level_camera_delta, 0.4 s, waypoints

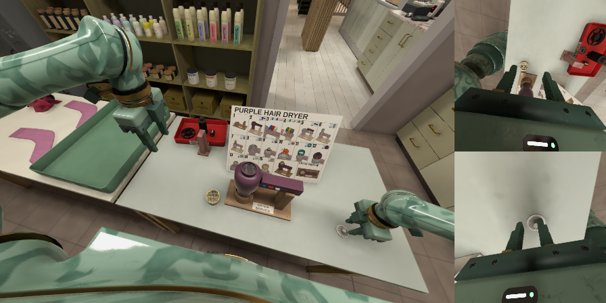R 451 602 123, 0 100 0, -22 0 -97, 28. L -187 304 281, 1 100 0, 22 0 98, 53. Base. Head 12 52. Camera 641, 0 79 61, 100 0 0

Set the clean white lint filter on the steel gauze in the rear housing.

R485519493 L500500500 E499500
